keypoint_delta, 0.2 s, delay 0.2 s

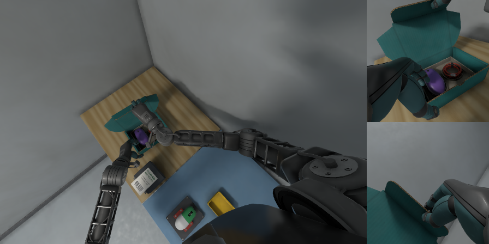R -230 610 314, -49 56 67, -47 -81 34, 0, tips 16 42 123, 21 56 127, 4 53 124, -13 50 122. L -239 763 141, 32 93 19, 46 2 -89, 58, tips 15 -10 124, 21 -83 125, 4 -83 126, -12 -86 122. Base. Camera 855, 0 93 36, 100 0 0

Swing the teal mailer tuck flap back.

R507558492481446527486442519t501519492i499484494m500496498r501495498 L500506499505498493501501501t500500500i500500500m500500500r498499501 B500500500
